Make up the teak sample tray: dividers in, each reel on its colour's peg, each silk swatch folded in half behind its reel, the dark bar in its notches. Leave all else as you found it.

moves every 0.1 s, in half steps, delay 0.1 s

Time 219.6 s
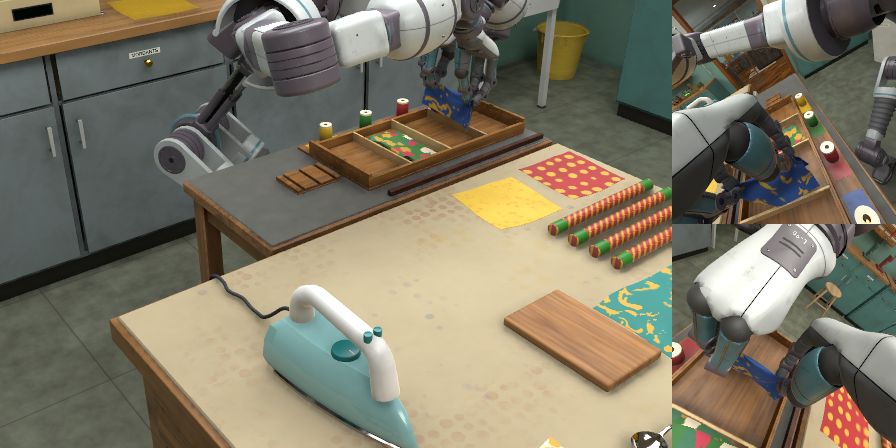C531 R572675681491599492575512565000t522553650i529569654m506565652e483619582 L554673702485599495575514565000t521449652i532434655m506437653e606672817

R504524501 L504518501
R509524505 L510518507
R513520511500502500500 L517516514498502499500
R517514514500504500500 L522514517498504499500
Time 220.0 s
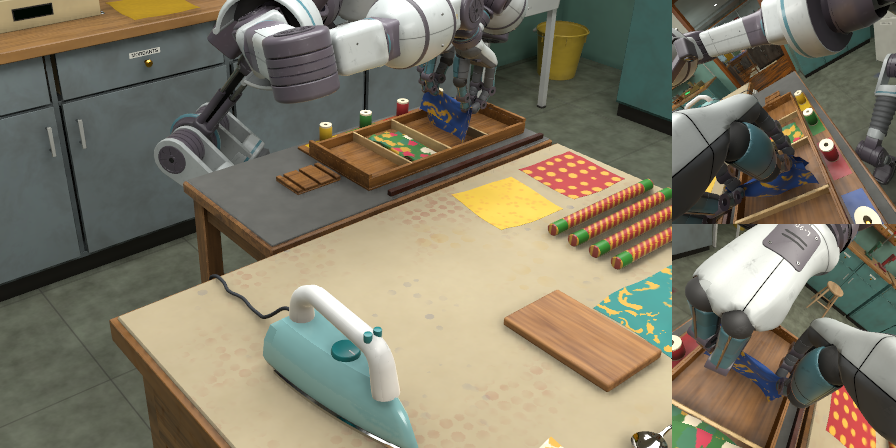C531 R573680681491599492575512564000t522553650i529569654m506565652e486621583 L555677702485599495575515565000t521449652i532434655m506437653e605675820

R520512517500504500500 L523512520500504500500
R522514515500504500500 L525512520502504501500
R522514515500504500500 L527512521500504500500
R520514517500504500500 L527512521500504500500e495502524
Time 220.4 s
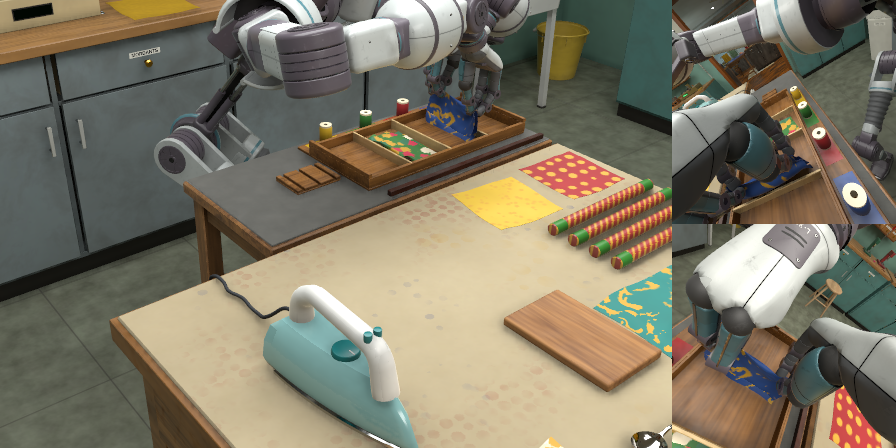C531 R577683684490599492577513562000t522553650i529569654m506565652e492619584 L560680706485599495576515563000t521449652i532434655m506437653e604677824

R520512517501504498500 L525512520500504500500e495500522
R520514517501504498500 L526510519
R522514515 L526508519501502498500
R522514517500502500500 L526508519503504499500
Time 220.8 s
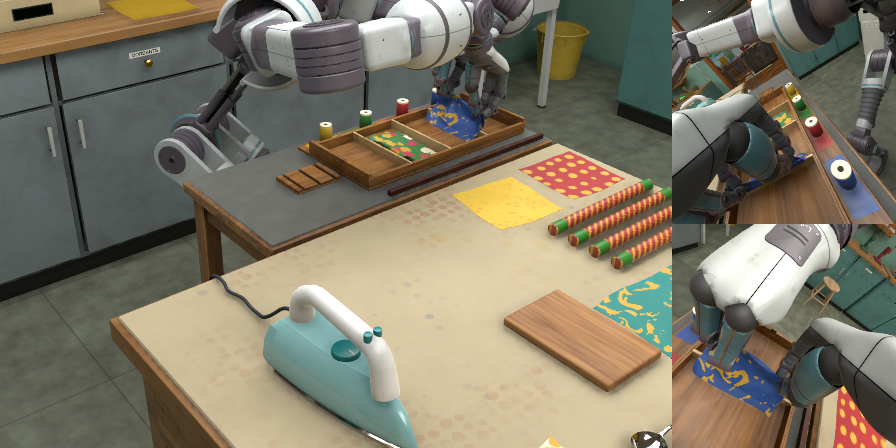C531 R582686688490599493579512560000t522553650i529569654m506565652e498618587 L566682710485599494578515561000t521449652i532434655m506437653e603678828

R520512517500504500500 L524508518502504501500
R519512514e527506508 L522508517500504500500
R515510511501504498500e522506509 L522504517500504500500
R513510511501504498500 L521504515500504500500
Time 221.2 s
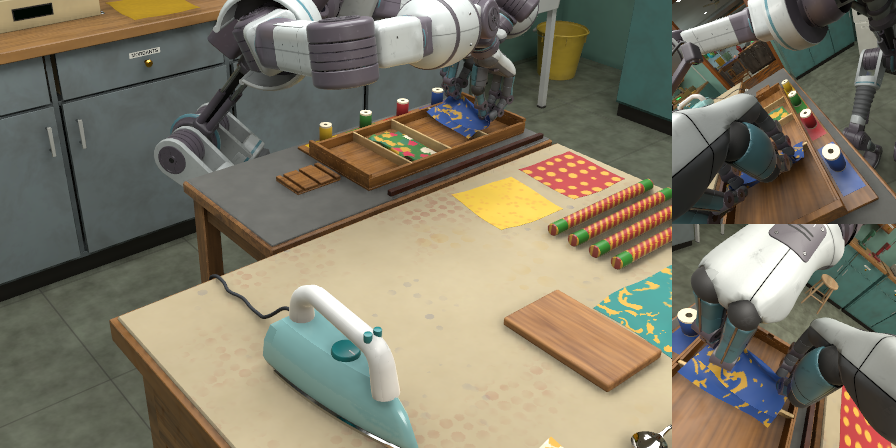C531 R586688691489599493580513558000t522553650i529569654m506565652e503618589 L571683714485599495580515559000t521449652i532434655m506437653e601678831

R512506508498506499500 L519504512500506500500
R510504507498506499500 L519502514501506498500
R510504507500506500500 L519500514500506500500
R510504507500506500500 L517500512500506500500
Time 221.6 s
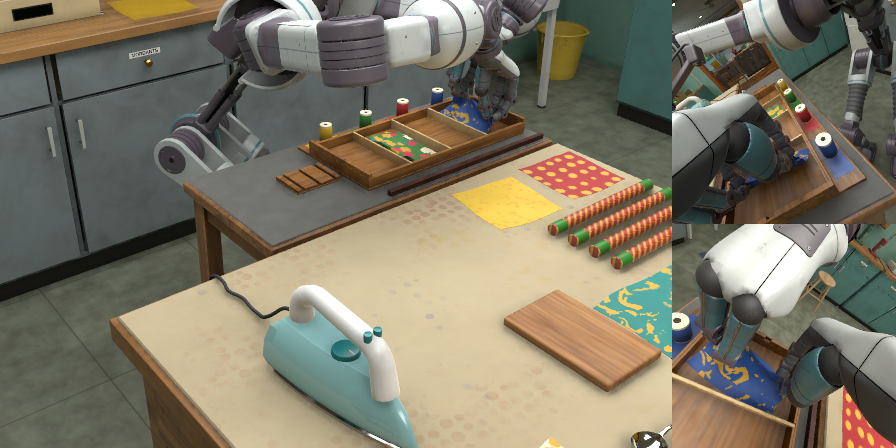C531 R588690693490599493582513555000t522553650i529569654m506565652e506617590 L575684717485599496582515555000t521449652i532434655m506437653e601679832

R508504507500506500500 L515502511502506501500
R506504506501506498500 L513502511503504499500
R505502504 L510502507
R504502501500502500500 L507500504500502500500
